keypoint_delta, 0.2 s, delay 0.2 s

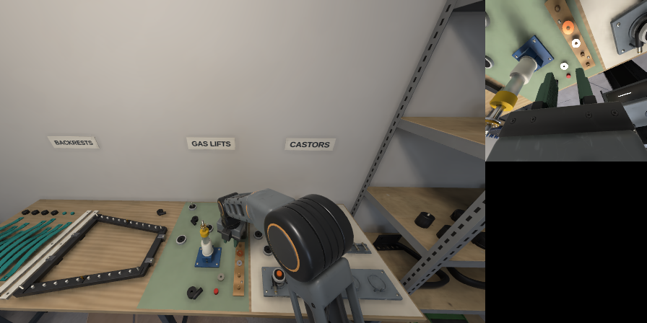R -43 588 410, 0 100 0, 91 0 -40, 33. Base. Camera 766, 0 49 87, 100 0 0

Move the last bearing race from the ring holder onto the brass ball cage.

R526592493501500501501500501 B500500500
